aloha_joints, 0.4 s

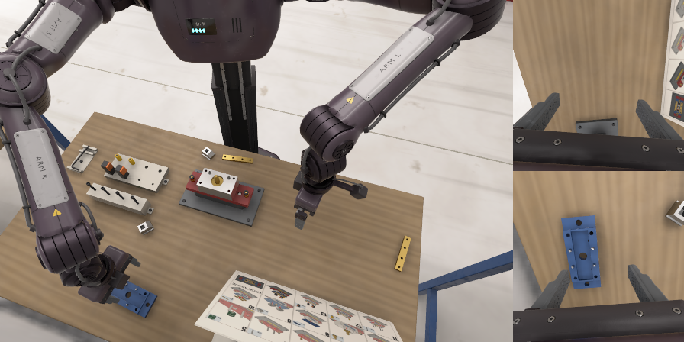R joints 87 24 -124 52 -60 19 59, 607 -266 85, -1 0 -100, -91 42 1, 82. L joints 109 40 -127 107 -62 6 33, 458 201 172, 0 0 -100, 86 -51 0, 108. Torso joints 870. Base. Camera 745 81 857, -49 -1 -87, 3 100 -3
[1.898, 0.706, -2.220, 1.867, -1.088, 0.107, 0.578, 0.98, 1.527, 0.413, -2.166, 0.908, -1.046, 0.333, 1.029, 0.75, 0.870, 0.000, 0.000, 0.000]

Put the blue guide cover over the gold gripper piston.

[1.899, 0.707, -2.220, 1.870, -1.088, 0.106, 0.579, 0.98, 1.396, 0.268, -2.241, 0.558, -0.988, 0.474, 0.935, 0.75, 0.870, 0.000, 0.000, 0.000]
